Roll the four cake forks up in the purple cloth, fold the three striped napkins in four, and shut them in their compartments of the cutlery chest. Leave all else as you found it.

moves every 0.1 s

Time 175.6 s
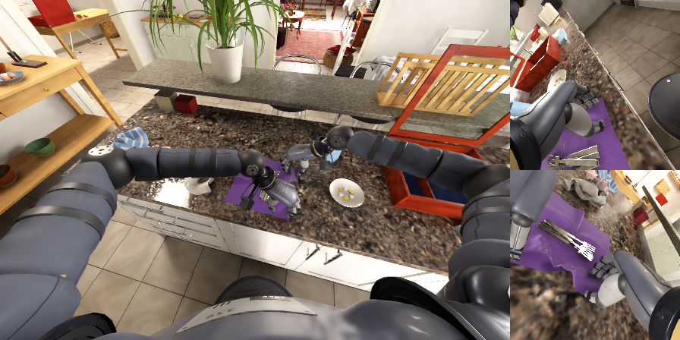C552 R538634355499600501409499541036t515521624i521572625m504572625r487573622l472575609e618571294 L522634312501600499404501527036t515478624i521428625m504427625r487427622l473425609e422573310 E494552

R500505500 L500502499
R500506500 L500503500
L500503500
Lt501500500
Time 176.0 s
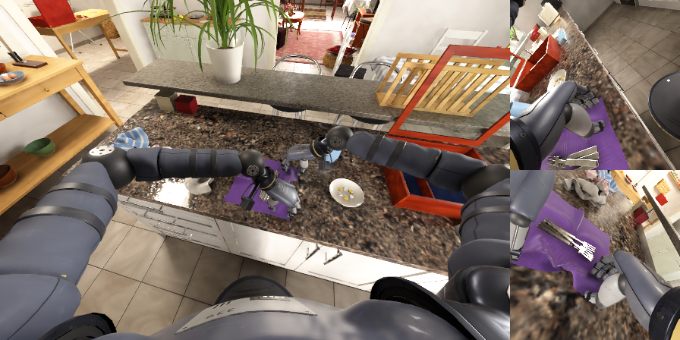C551 R537634355500600501409499541036t515521624i521572625m504572625r487573622l472575609e618571295 L523634313501600500404501527036t514479624i521428625m504427625r487427622l473425609e423573310 E494552

Rt500501501 L500504500
Lt502500500
Ri500501500
hold
Rt501501500
hold
Rt500506500i500495500m500496500r500495500l500495500 Lt501496500i500504500m500504500r500505500l500505500
R500505500 L499504501
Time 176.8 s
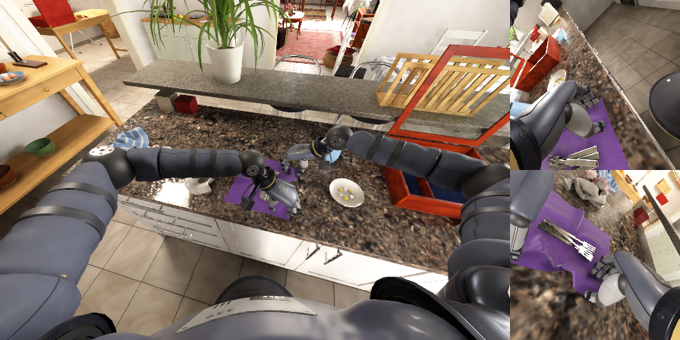C551 R537634355500600501409500541034t515521625i521570625m504570625r487571622l472572609e618571295 L523634313501600500404501527034t514479624i521430625m504429625r487429622l472428609e423573310 E494552

Rm500496500r500495500l500495500 Li500504500m500504500r500505500l500505500
Rt500507499i500495500m500496500r500495500l501495500 L499503501t501495500i500504500m500504500r500505500l500505500
Rt501507499m500496500r500495500l501495500 Li500504500m500504500r500505500l500505500
R500506501i500495500m500496500r500495500l500495500 L500504500i500504500m500504500r500505500l500505500
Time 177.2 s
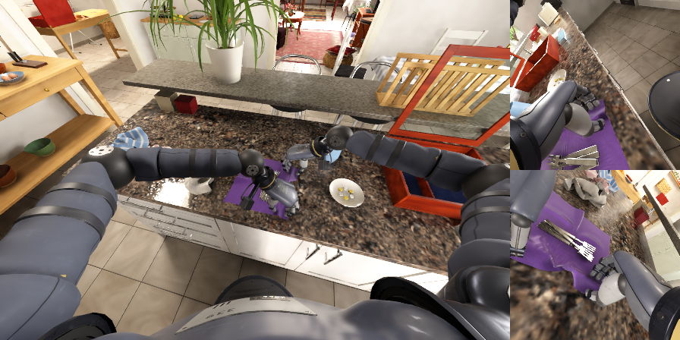C551 R537634355500600501409500541025t514525624i521565625m504565625r487564622l473566609e618571295 L522634313501600500404501527026t515476624i521435625m504434625r487436622l472434609e422573310 E494552

Rt501506500i500495500m500496500r500495500l500495500 Lt500495500i500505500m500504500r500505500l500505500
Ri500495500m500496500r500495500l500495500 Li500504500m500504500r500505500l500505500
Rt500506500i500495500m500496500r500495500l500495500 Lt501494500i500505500m500504500r500505500l500505500
Rt500507499i500495500m500495500r500495500l500495500 Lt501494500i500505500m500504500r500505500l500505500
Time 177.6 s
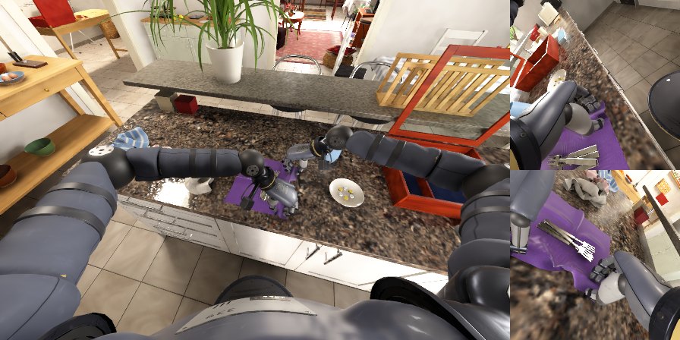C551 R537634355500600501409500541018t514527625i521559625m504560625r487558622l472560609e618571295 L522634313500600500404500527020t514474625i521440625m504439625r487442622l472440609e422573310 E494552

Rt501508499i500495500m500495500r500495500l500495500 Lt501493500i500505500m500504500r500505500l500505500
Rt501508499i500495500m500495500r500495500l500495500 Lt501492499i500505500m500504500r500505500l500505500
Ri500494500m500495500r500494500l500494500 Lt501492499i500505500m500504500r500505500l500505500
Rt500505500i500495500m500495500r500494500l500494500 L500504500t500492499i500505500m500505500r500505500l500505500
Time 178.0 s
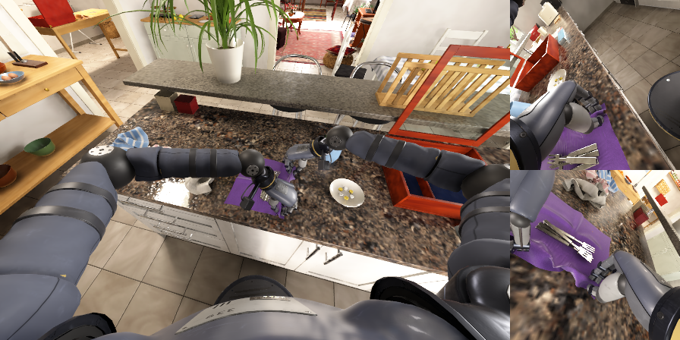C551 R537634355499600501409499541004t515534624i521553626m504554625r487552622l472553609e618571295 L522634313500600500404501527009t515469624i521446626m504444625r487448622l472446609e423573310 E494552

Rt500504500i500494499m500495500r500494500l500494500 Li500505500m500505500r500505500l501505500
R502506499t500504500i500495499m500495500 Lt500494500i500505499m500505500r500505500l501504500
Rt500505500m500495500 Lt501495500i500505499m500505500
Rt500505500m500496500 L500504501t501494500m500505500
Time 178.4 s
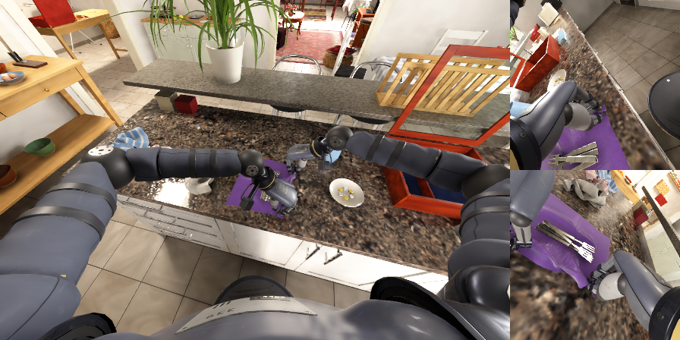C551 R537634355499600501409499541000t514537625i522550626m504549626r487547622l472549609e618571295 L522634313501600500404501527000t514465625i521450625m504450625r487453622l473451609e422573310 E494552

Rt501502499m500499499 Lt501493499m500505500
Rt501508498i499494498m500497499 Lt501496499i500502500m499500500
Rt502512496i499492497m500496498 Lt501490497i500505498m500501499
Rt502513496i499492497 Lt502486495i499507497m500502498
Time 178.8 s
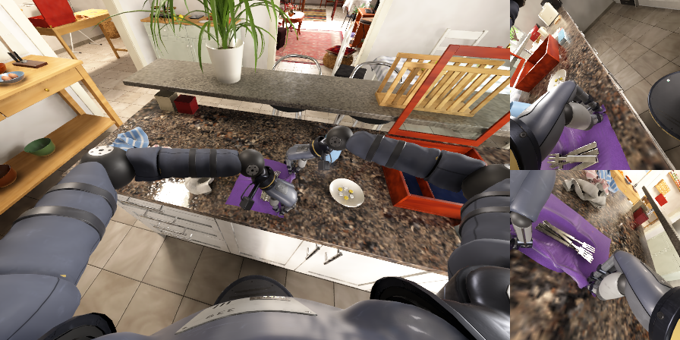C551 R537634355499600501409499541000t514537625i522549625m503548626r487547622l472548609e618571295 L522634313501600500404501527000t514464625i521452625m504452625r487453622l473451609e422573310 E494552

Rm501496498 Lt502485496
R500506501
L499504501
hold
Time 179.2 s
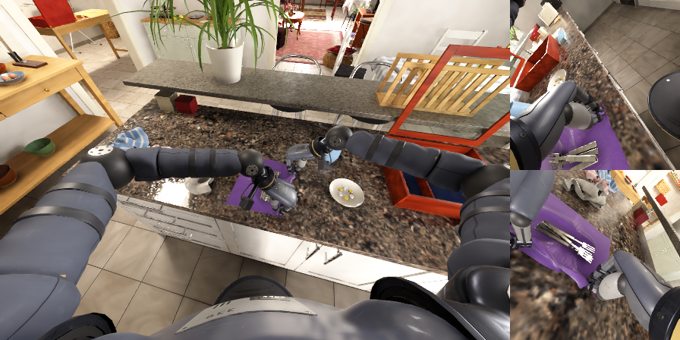C551 R537634355499600501409499541000t515537625i522549625m504548626r487547622l472548609e618571295 L522634313501600500404501527000t514464625i521452625m504452625r487453622l473451609e422573310 E494552

R500506500
R499506501 L498504501
L498505501
R499506501
L498505502
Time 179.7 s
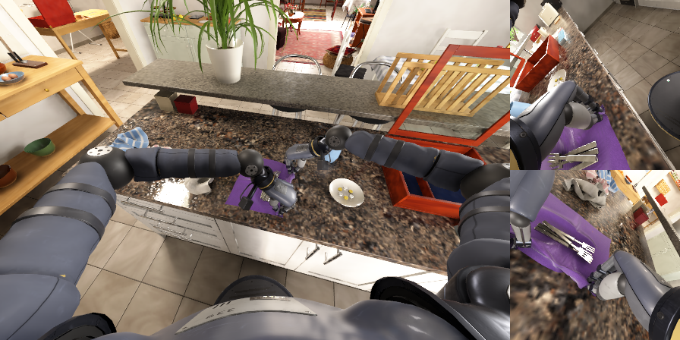C551 R536634356499600501409499541000t515537625i522549625m504548626r487547622l472548609e617571295 L522634313501600500404501527000t514464625i521452625m504452625r487453622l473451609e422573310 E494552

R499506500 L497504502
R499506500
R498506501 L497505502
hold
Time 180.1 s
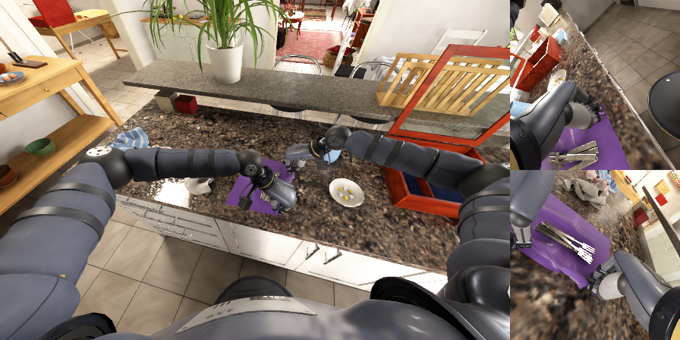C551 R536634356499600501409499541000t515537625i522549625m504548626r487547622l472548609e617571296 L521634313501600500404501527000t514463625i521451625m504452625r487453622l473451609e421573310 E494552

R499507501 L497505502
R499507501 L496505502
R498506501
hold
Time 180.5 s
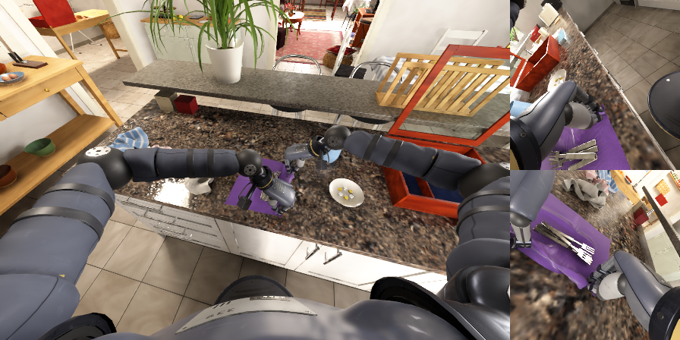C551 R536634356499600501409499541000t515537625i522549625m504548626r487547622l472548609e617571296 L521634313501600500404501527000t514463625i521451625m504452625r487453622l473451609e421573310 E494552

hold
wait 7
Rt502515495i498491497 Lt502483494i499508497m501503499
Rt503524490i498487494m500493496 Lt503475490i499513495m501505498
Rt504530486i497483492m501492495 Lt504469486i499516493m501507497
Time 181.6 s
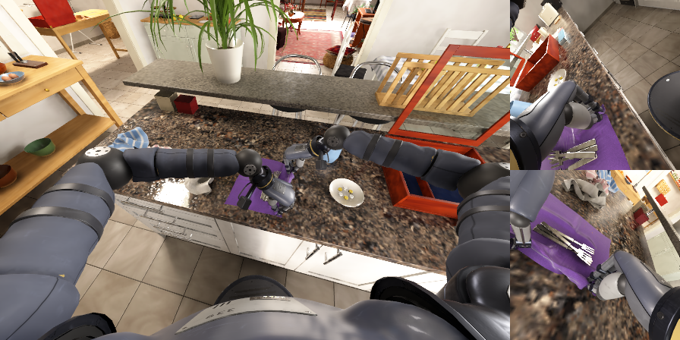C551 R535634356499600501409499541000t515538624i524548625m503548625r487547622l472548609e617571296 L521634313501600500404501527000t514463625i522451625m505452625r487453622l473451609e421573310 E494552

R500506500 Lt504469486m500507496
R500505500i494486493m501492496 L499504501t504469486m500508496
R501504500 L499503501i499517492
R501502501i496484492 L499501501
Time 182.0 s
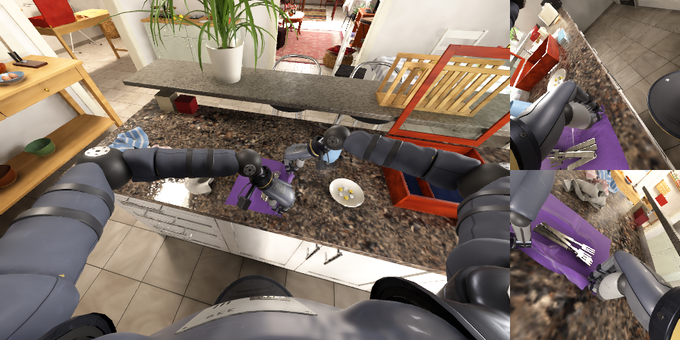C551 R535634356499600501409499541000t514539624i523549625m503548625r487547622l472548609e617571296 L521634313501600500404501527000t513462625i520450625m503452625r487453622l473451609e421573310 E494552

R501501501t504528487 L499500501
R501499502 L500498500
R501497501 L500496499
R500495501 L500494498
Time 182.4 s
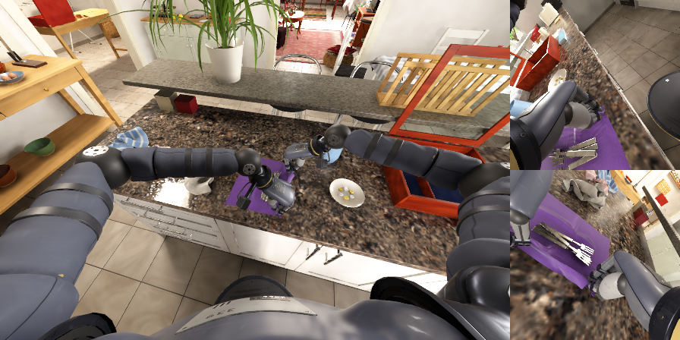C552 R536633356499600500409499541000t514540624i523549625m503548625r487547622l472548609e617571295 L520632312501600499404501527000t513461625i520450625m503452625r487453622l473451609e420573309 E494552

R500494501 L500494498
R500494501 L499494499
R501494501 L499494499
R501493501 L500493499
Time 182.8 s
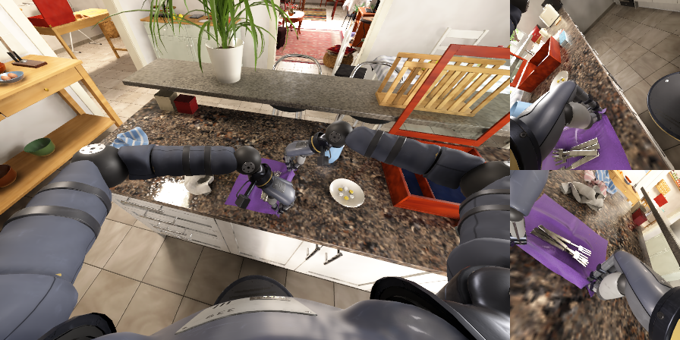C552 R536630356499600501409499541000t514540624i523549625m503548625r487547622l472548609e617570295 L520630312501600499404501527000t513461625i520450625m503452625r487453622l473451609e420571309 E494552

R500493501 L500493499
hold
L500499499
hold
hold
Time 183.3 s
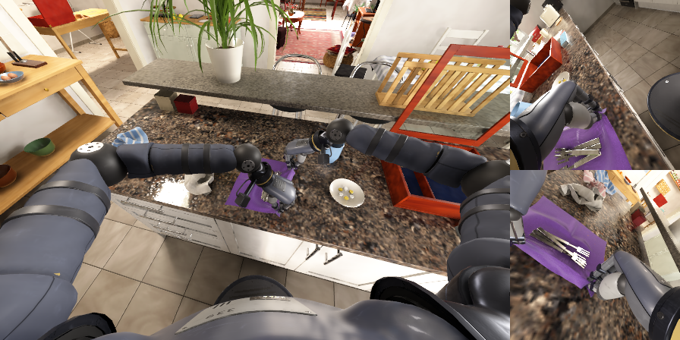C552 R536629356499600501409499541000t514540624i523549625m503548625r487547622l472548609e617570295 L520628312501600499404501527000t513461625i520450625m503452625r487453622l473451609e420570310 E494552

R498498502499499499500 L498498499499501498500
R496496503499498497500 L495496499499501496500
R493494505498496495500 L492494500499500495500
R491493507497495494500 L491493500499500493500
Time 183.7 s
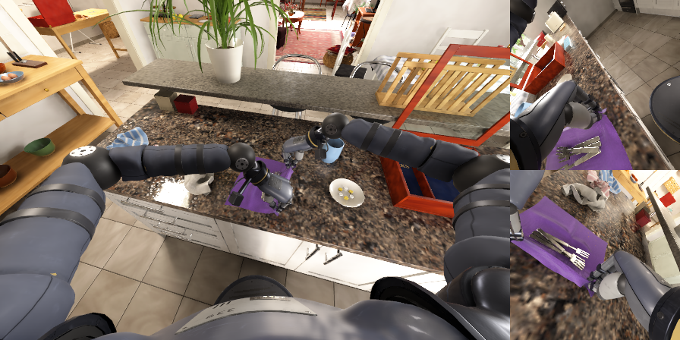C552 R534627358504600498407505537000t514540624i523549625m503548626r487547622l472548609e614569299 L518626312507600498404507527000t513461625i520450625m503452625r487453622l473451609e416571308 E494552

R490491508497495493500 L490492500498500492500
R490491507498496492500 L489493500498500493500
R490492507498497492500 L489494500497500493500
R489494506497498491500 L489495500497500492500
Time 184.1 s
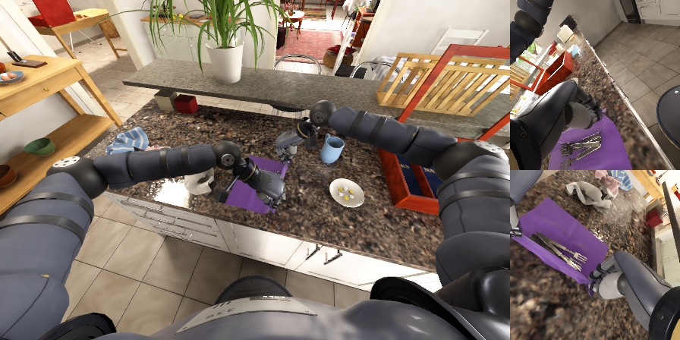C552 R529624360516599494407517532000t514540624i523549625m503548626r487547622l472548609e607567306 L514623313518598495406519527000t513461625i520450625m503452625r487452622l473451609e408575304 E494552

R489495506497499490500 L488496501497500492500
R489495506497500490500 L487497501497500493500e484507488
R488496505497500490500 L487498501498500493500
R488497505497500489500 L488500501498500492500
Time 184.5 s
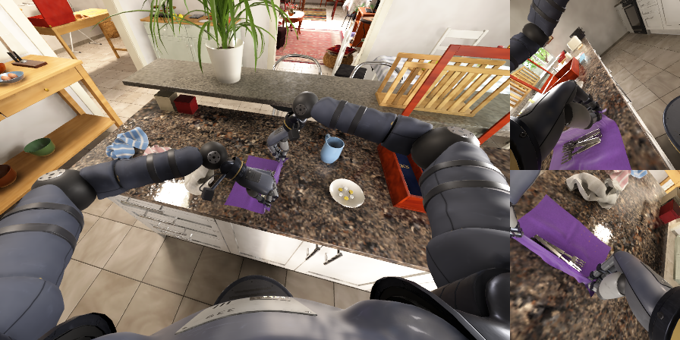C552 R525622361530595489410532530000t514540624i523550625m503548626r487547622l472548609e597564313 L510622314529595493408530526000t513461625i520450625m503452625r487452622l473451609e402579299 E494552

R489500505497500489500 L488502501497501492500
R488502505497500490500 L487504501497500493500
R488504505497500490500 L487505501497500493500
R489504506497500490500 L487506501498500493500
